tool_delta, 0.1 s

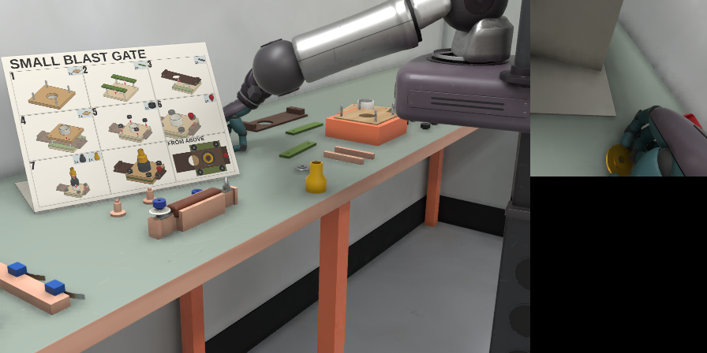R -101 453 1506, -1 100 0, -99 -1 11, 20, tips 17 21 106, 17 69 107, 6 44 74, -10 41 66, -21 39 59. Base. Camera 448, 0 32 95, 100 0 0

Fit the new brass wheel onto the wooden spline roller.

R501499503500500500483t500508498i501493497m500500498r500500497l501500497 B500500500
